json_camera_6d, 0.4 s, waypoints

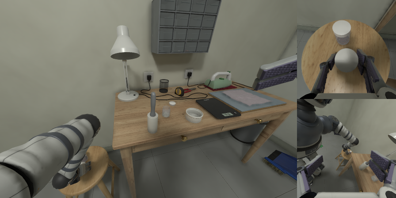R 172 20 118, -90 29 33, -1 -77 64, 120. L -401 422 619, -22 42 88, 93 -18 32, 58. Camera 1147, 0 -87 -49
{"right": {"position": [0.172, 0.020, 0.118], "rotation": [-0.444, -0.567, -0.694, -0.013, -0.770, 0.638], "gripper": 0.120}, "left": {"position": [-0.401, 0.422, 0.619], "rotation": [-0.292, -0.890, 0.350, 0.931, -0.181, 0.317], "gripper": 0.058}}

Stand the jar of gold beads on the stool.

{"right": {"position": [0.172, 0.020, 0.117], "rotation": [-0.444, -0.567, -0.694, -0.013, -0.770, 0.637], "gripper": 0.120}, "left": {"position": [-0.400, 0.416, 0.615], "rotation": [-0.291, -0.891, 0.348, 0.931, -0.180, 0.317], "gripper": 0.070}}
